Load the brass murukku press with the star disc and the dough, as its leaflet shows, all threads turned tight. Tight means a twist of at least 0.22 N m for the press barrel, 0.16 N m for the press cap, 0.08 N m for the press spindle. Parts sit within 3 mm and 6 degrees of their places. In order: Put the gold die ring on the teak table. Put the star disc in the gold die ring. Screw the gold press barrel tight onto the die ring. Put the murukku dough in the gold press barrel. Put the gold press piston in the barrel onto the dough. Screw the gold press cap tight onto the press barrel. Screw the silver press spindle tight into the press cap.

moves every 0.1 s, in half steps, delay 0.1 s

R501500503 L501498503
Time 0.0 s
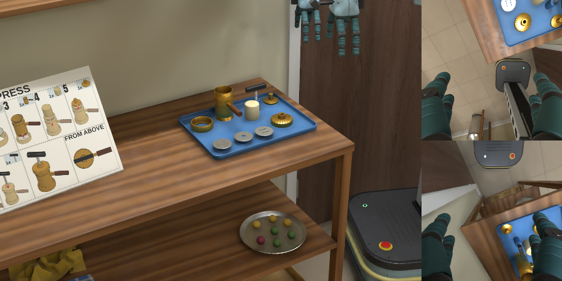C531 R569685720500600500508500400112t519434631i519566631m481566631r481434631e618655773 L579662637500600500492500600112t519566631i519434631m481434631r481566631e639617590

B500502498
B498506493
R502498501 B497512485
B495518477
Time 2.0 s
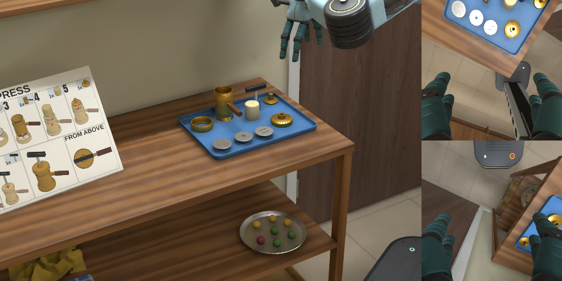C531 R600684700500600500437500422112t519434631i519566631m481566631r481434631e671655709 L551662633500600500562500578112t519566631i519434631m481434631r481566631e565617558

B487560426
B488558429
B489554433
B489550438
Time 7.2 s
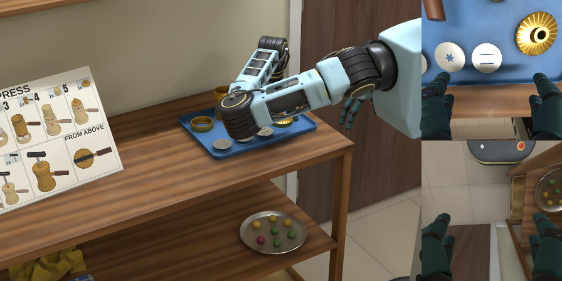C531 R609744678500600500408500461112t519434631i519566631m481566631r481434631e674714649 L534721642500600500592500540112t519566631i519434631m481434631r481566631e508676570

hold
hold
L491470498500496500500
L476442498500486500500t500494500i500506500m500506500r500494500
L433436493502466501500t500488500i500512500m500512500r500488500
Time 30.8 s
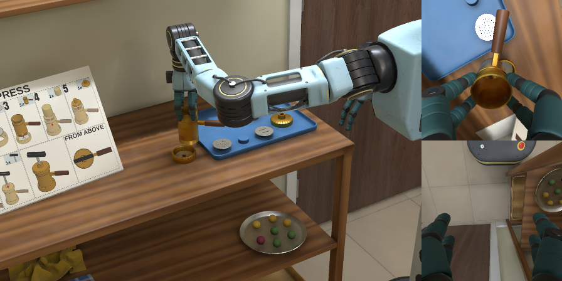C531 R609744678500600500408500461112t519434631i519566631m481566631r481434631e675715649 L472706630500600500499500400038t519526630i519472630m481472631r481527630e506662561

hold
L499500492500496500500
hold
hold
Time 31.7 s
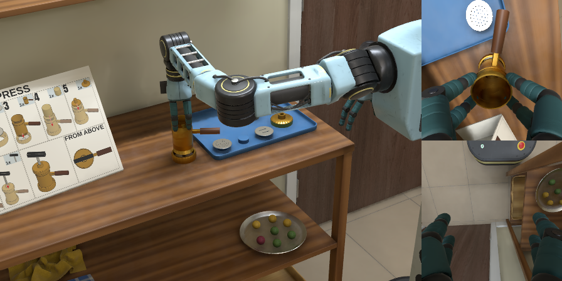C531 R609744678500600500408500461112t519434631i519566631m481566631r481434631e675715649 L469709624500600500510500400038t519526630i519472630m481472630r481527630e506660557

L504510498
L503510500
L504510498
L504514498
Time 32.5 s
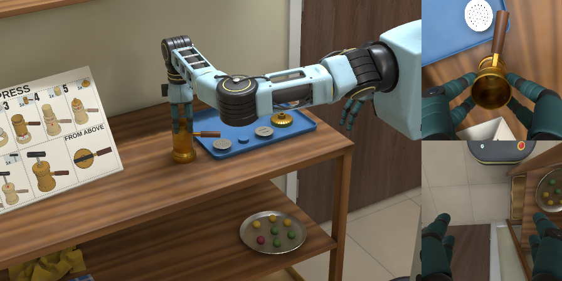C531 R609744678500600500408500461112t519434631i519566631m481566631r481434631e674715649 L470711624499600500510500400038t519526629i519472630m481472630r481526630e506660557

hold
hold
hold
L503490497t499478493i501537484m501537483r501465485
L503486497
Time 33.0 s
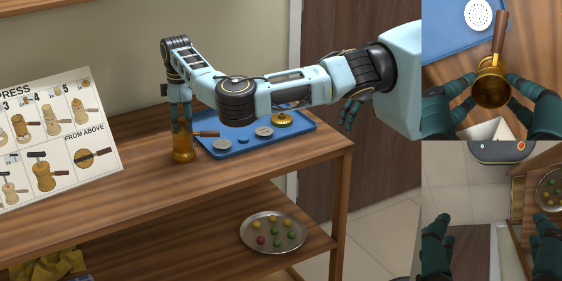C531 R609744678500600500408500461112t519434631i519566631m481566631r481434631e674715649 L470710624500600500510500400038t519526629i519472630m481472631r481526630e506660557

L503484497
Li501537484m501537483r501465485
Li501536484m501537483r501465485
Li501536484m501537483r501465484
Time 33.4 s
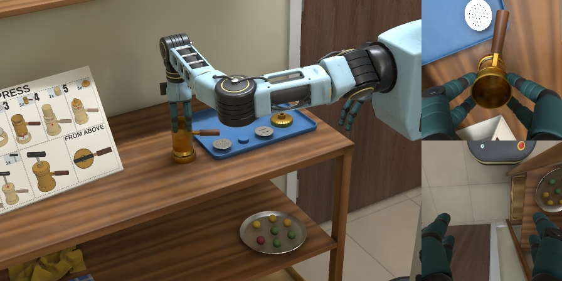C531 R609744678500600500408500461112t519434631i519566631m481566631r481434631e675716649 L469709624500600500510500400038t519527630i519472630m481473630r481527630e506660556

Li501536484m501537483r501465484
Li501536484m501537483r501465484
Li501536484m501537483r501465485
L504498501i501536484m501537483r501465485
L504502501i501536484m501537483r501465484
L504506501i501536484m501537483r501465484
L503508500i501536484m501537483r501465484
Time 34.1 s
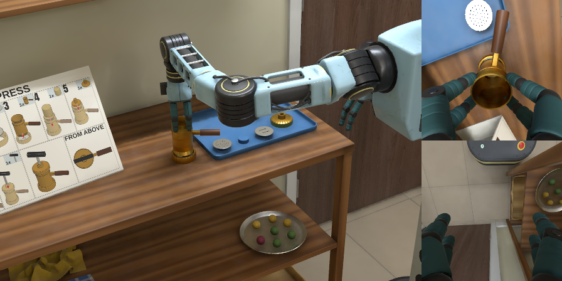C531 R609744678500600500408500461112t519434631i519566631m481566631r481434631e675715649 L469710624500600500510500400038t519527630i519472630m481473630r481527630e506660557

L503510500i501536484m501537483r501465485
L503510497t499478493i501536484m501537483r501465485
L503510497i502536484m502537483r502465484
L503510497i502536484m502537483r502465484
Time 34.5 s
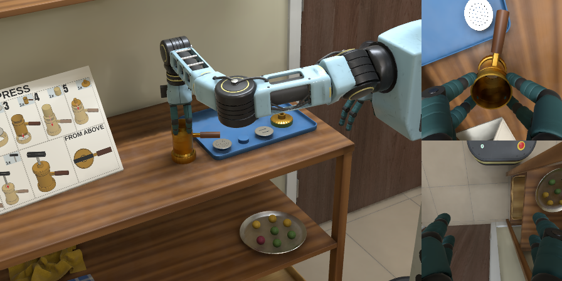C531 R609744678500600500408500461112t519434631i519566631m481566631r481434631e675715649 L469712624500600500510500400038t519527630i519472630m481473630r481527630e506660557

L503512497i502536484m502537483r502465484
L503510497i502536484m502537483r502465484
L503496500i502536484m502537483r502465484
Li502536484m502537483r502465484
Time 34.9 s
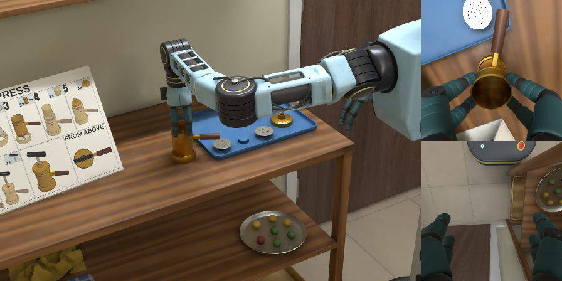C531 R609744678500600500408500461112t519434631i519566631m481566631r481434631e675715649 L469713624500600501510501400038t519527630i519472630m481473630r481527630e506660556

L503496500i502536484m502537483r502465484
Li502536484m502537483r502465484
L504496498i502536484m502537483r502465484
Li502536484m502537483r502465484
Li502536484m502537483r502465484
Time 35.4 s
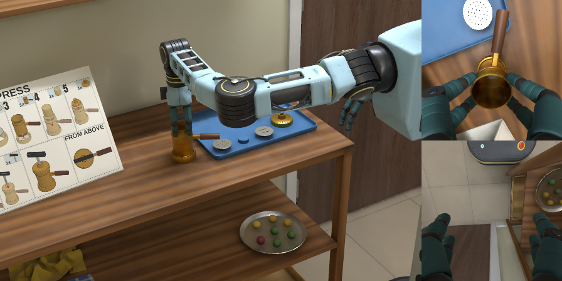C531 R609744678500600500408500461112t519434631i519566631m481566631r481434631e675715649 L469713624500600500510500400038t519527630i519472630m481473630r481527630e506660557

L504502498500508500500i502536484m502537483r502465484
L504508498500520500500i502536483m502537482r502465484
L504510498498554499500i502536483m502537482r502465484
L504510498497596500500i502536484m502537483r502465484
L504510498497628500500i502536484m502537483r502465484
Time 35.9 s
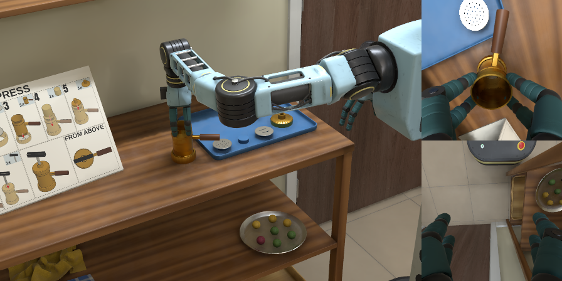C531 R609744678500600500408500461112t519434631i519566631m481566631r481434631e675715649 L469713624500600501499501400038t519527630i519473630m481473630r481527630e506660557

L504510498498646499500i502536484m502536483r502464484
L504510498498654499500i502536484m502536483r502464484
L504510498498656499500i502536484m502536483r502464484
L504510498499656502500i502536484m502536483r502464484
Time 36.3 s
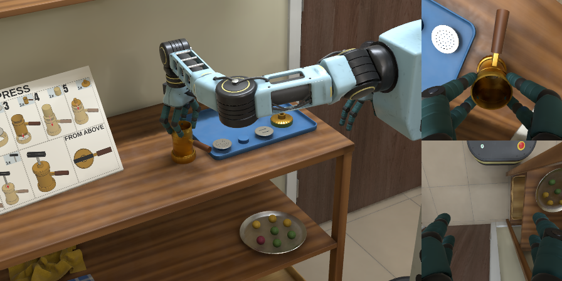C531 R609744678500600500408500461112t519434631i519566631m481566631r481434631e674715649 L469713624500600500433500426038t519527630i519473630m481473630r481527630e506661557

L504510498499656502500i502536484m502536483r502464484
L504510498500656500500i502536484m502536483r502464484
L504508498498656499500i502536484m502536483r502464484
L504508498498656499500i502536484m502536483r502464484
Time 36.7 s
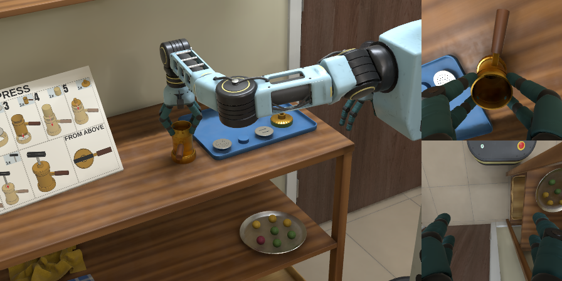C531 R609744678500600500408500461112t519434631i519566631m481566631r481434631e674715649 L469713624500600500400500502038t519527630i519473630m481473630r481527630e506661557

L504508498500658500500i502536484m502536483r502464484
L504508498500658500500i502536484m502536483r502464484
L504508498500656500500i502536484m502536483r502464484
L504508498500656500500i502536484m502536483r502464484
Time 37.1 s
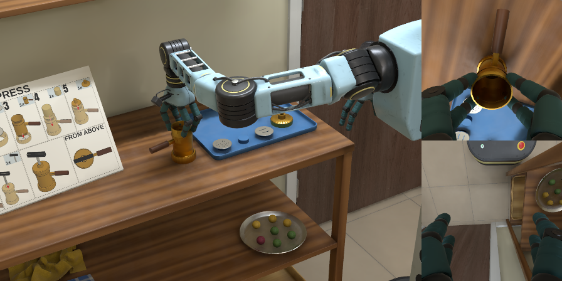C531 R609744678500600500408500461112t519434631i519566631m481566631r481434631e674715649 L469713624500600500436500577038t519527630i519473630m481473630r481527630e506661557

L504508498500656500500i502536484m502536483r502464484
L504508498500656500500i502536484m502536483r502464484
L504508498500656500500i502536484m502536483r502464484
L504508498498656499500i502536484m502536483r502464484
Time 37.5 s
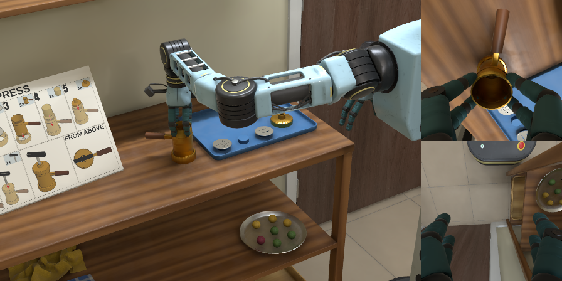C531 R609744678500600500408500461112t519434631i519566631m481566631r481434631e674715649 L469713624500600500516500599038t519527630i519473630m481473630r481527630e506661557

L504508498498656499500i502536484m502536483r502464484
L504508498498656499500i502536484m502536483r502464484
L504508498500658500500i502536484m502536483r503464484
L504508498498658499500i503536484m502536483r503464484
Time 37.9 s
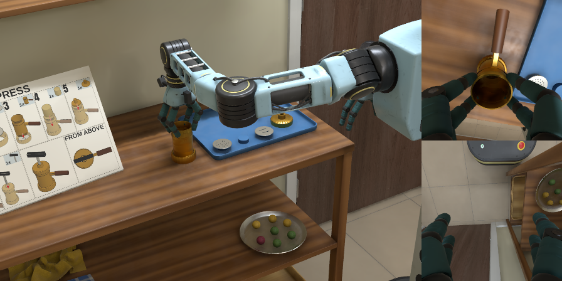C531 R609744678500600500408500461112t519434631i519566631m481566631r481434631e674715649 L469713624500600500585500553038t519527630i519473630m481473630r481527630e506661557

L504508498498656499500i503536484m503536483r503464484
L504508498498656499500i503536484m503536483r503464484
L504510498498654499500t499480494i502533486m502533485r502467486
L504504498498622499500t499491498i501516496m501516496r501484496
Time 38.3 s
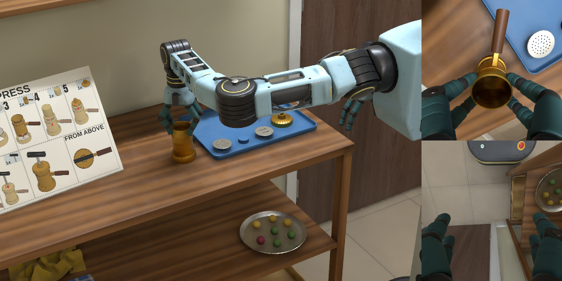C531 R609744678500600500408500461112t519434631i519566631m481566631r481434631e674715649 L469713624500600500595500470038t519527630i519473630m481473630r481527630e506661557

L504496498498576499500t500501500i500499500m500499500r500501500
L504494498500504500500t500503500i500498500m500498500r500503500
L504494498500434500500t500504500i500496500m500496500r500504500
L504496498500384500500t500507500i500494500m500494500r500507500
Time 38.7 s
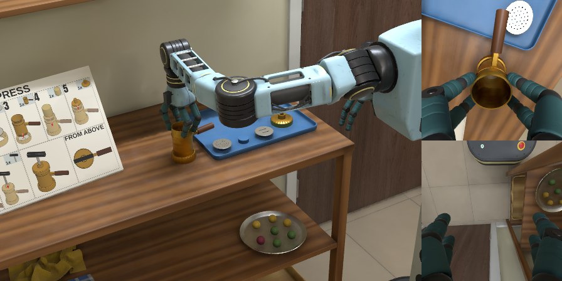C531 R609745678500600500408500461112t519434631i519566631m481566631r481434631e674715649 L469713624500600500570500429042t519529630i519470630m481470630r481529631e506661557

L504496498500360500500t500507501i500493501m500494501r500508501
L504498498500352500500t500505501i500495501r500505501
L501498498499348502500t500502501i500498501m500498501
L501498498499346502500
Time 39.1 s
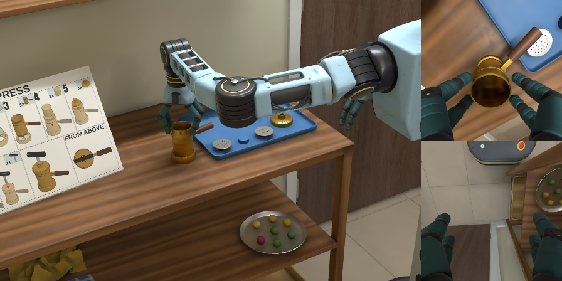C531 R609744678500600500408500461112t519434631i519566631m481566631r481434631e675715649 L470713624500600500599500488056t519536631i519464631m481464631r481536631e506661557

L501498498500346503500
L503498500502346501500
L504498498502346501500
L504498498502346501500
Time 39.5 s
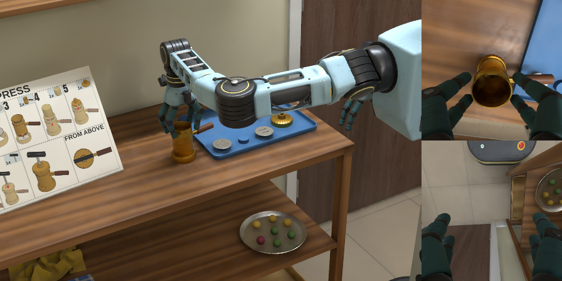C531 R609744678500600500408500461112t519434631i519566631m481566631r481434631e675715649 L469713624500600499575500567056t519536631i519464631m481464631r481536631e506661557

L504498498500348500500
L503498500500348500500
L501500498500346500500
L501500498499346502500
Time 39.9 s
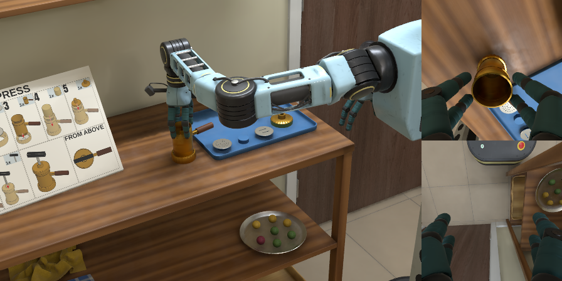C531 R609744678500600500408500461112t519434631i519566631m481566631r481434631e675715649 L470713624500600500500500600056t519536631i519464631m481464631r481536631e506661557

L501498498499346502500
L503498500500346500500
L503498500502346501500
L504498498502346501500
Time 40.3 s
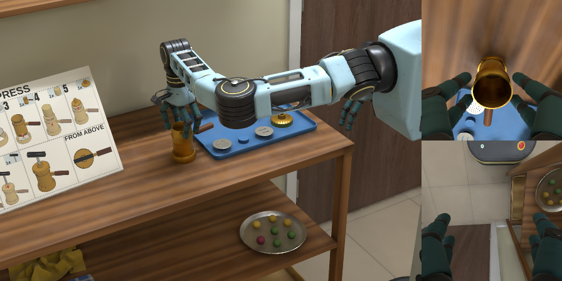C531 R609744678500600500408500461112t519434631i519566631m481566631r481434631e675715649 L469713624500600499425500566056t519536631i519464631m481464631r481536631e506661557

L504498498500348500500
L504498498500348500500e499496502
L503498500500348500500
L501498498500346500500
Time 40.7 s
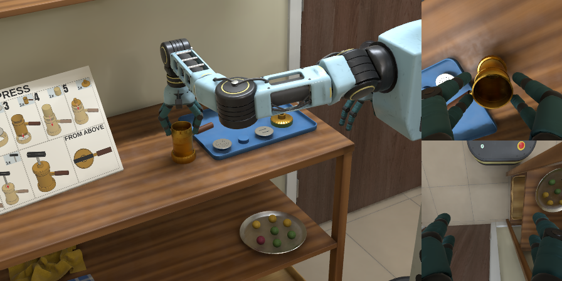C531 R609744678500600500408500461112t519434631i519566631m481566631r481434631e675715649 L470713624500600500401500488056t519536631i519464631m481464631r481536631e506661557

L501498498500346500500
L501498498500346500500
L503498500500348500500
L504498498502372501500
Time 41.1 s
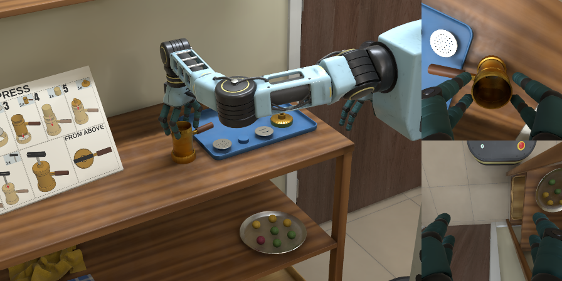C531 R609744678500600500408500461112t519434631i519566631m481566631r481434631e675716649 L469713624500600500444500417056t519536631i519464631m481464631r481536631e506661557

L504498498502406501500t500498500i500502500m500502500r500498500
L503498497500440500500t500488500i500512500m500512500r500488500
L501498498500462500500
L503498500500478500500t500495500i500505500m500505500r500495500
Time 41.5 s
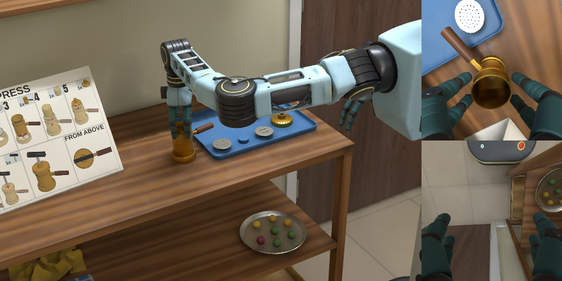C531 R609744678500600500408500461112t519434631i519566631m481566631r481434631e675716649 L470713624500600500500500400051t519533631i519466631m481466632r481534632e506661557

Lt500494498i500511497m500513497r500489497
Lt500484494i500526490m500528490r500473490
Lt500474490i500539482m500541481r500460482
Lt499476491
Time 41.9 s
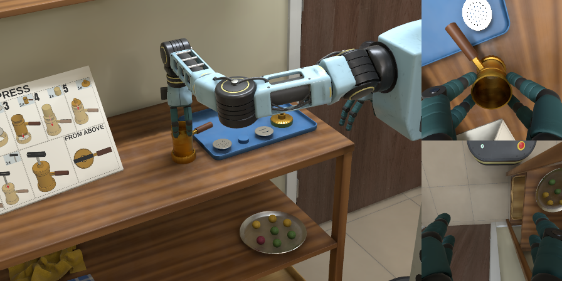C531 R609744678500600500408500461112t519434631i519566631m481566631r481434631e675716649 L469713624500600500509500400038t519527631i519472631m481471631r481528631e506661557

Lm500539482r500462482
Lt499478492i500536483
hold
hold
L503494497
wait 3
L504502498500512500500
L504508498500530500500
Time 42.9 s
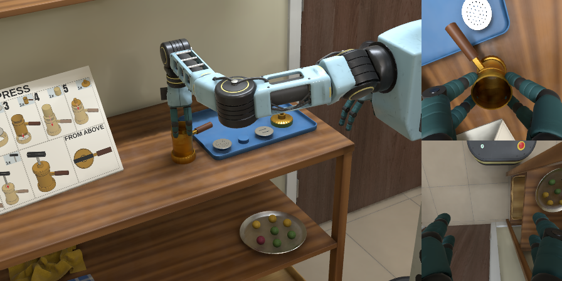C531 R609744678500600500408500461112t519434631i519566631m481566631r481434631e675716649 L469713624500600500509500400036t520525630i519473631m481472631r481528631e506661557

L504510498500568500500
L503508500500606500500
L503508500498634499500
L503508500498648499500
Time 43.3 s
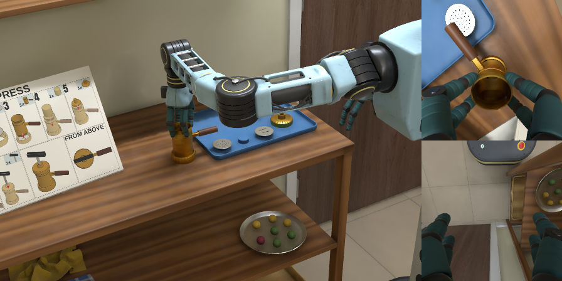C531 R609744678500600500408500461112t519434631i519566631m481566631r481434631e675715649 L469713624500600500471500404036t520525630i519473631m481472631r481528631e506660556

L503508500498654499500
L503508500498656499500
L503508500498656499500
L504508501498656499500
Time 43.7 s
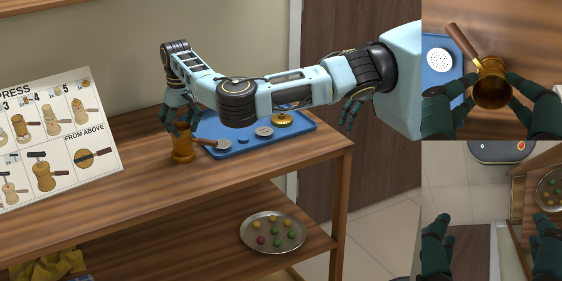C531 R609744678500600500408500461112t519434631i519566631m481566631r481434631e674715649 L469713624500600500410500457036t520525630i519474630m481472631r481528631e506661557

L504508501500658500500
L504508501500658500500
L504508501500658500500
L506508499497656500500
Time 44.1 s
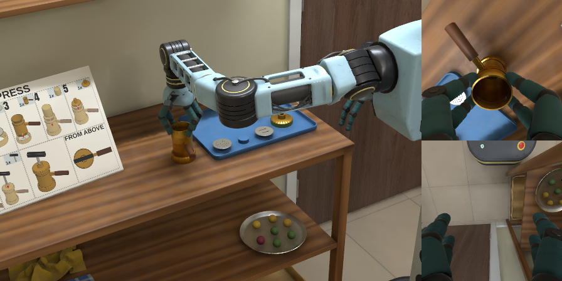C531 R609744678500600500408500461112t519434631i519566631m481566631r481434631e674715649 L469714624500600500409500541036t520525630i519474630m481472631r481528631e506661557

L507508501497656500500
L506508499497656500500
L506508499498656499500
L506508499498656499500
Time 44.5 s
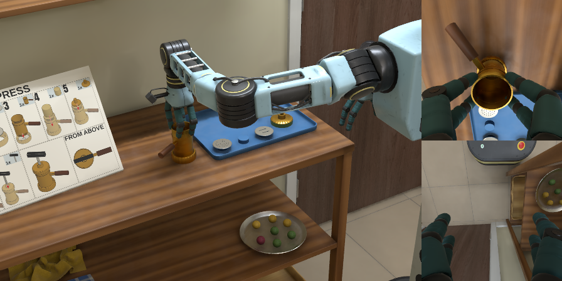C531 R609744678500600500408500461112t519434631i519566631m481566631r481434631e674715649 L469714624500600500470500596036t520525630i519474630m481472631r481528631e506661557

L507508498498656499500
L505508497500656500500
L505508497500656500500
L504508495500658500500
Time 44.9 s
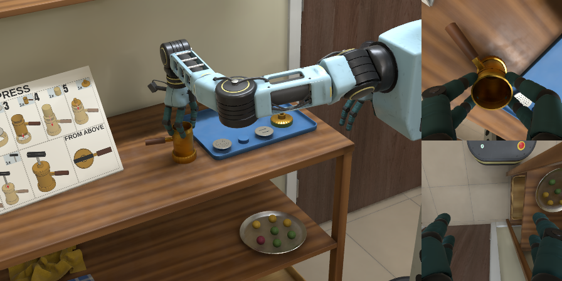C531 R609745678500600500408500461112t519434631i519566631m481566631r481434631e674716649 L469714624500600500553500585036t520525630i519474630m481472631r481528631e506661557

L504508495497658500500i501536483m501538482r501462482
L503508497497656500500i501536483m501538482r501462482
L503508497497656500500i501536483m501538482r501462482
L501508496498656499500i501536483m501538482r501462482
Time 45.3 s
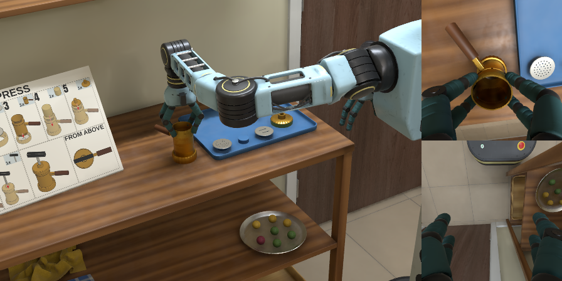C531 R609744678500600500408500461112t519434631i519566631m481566631r481434631e674716649 L470714624500600500599500516036t520525630i519474630m481472631r481528631e506661557

L501508496500656500500i501536483m501538482r501462482
L501506496500648500500t499484495i501528489m501530488r501470488
L501498496500608500500t499494499i500510498m500511498r500489498
L499492494498556499500t500501500i500499500m500499500r500501500
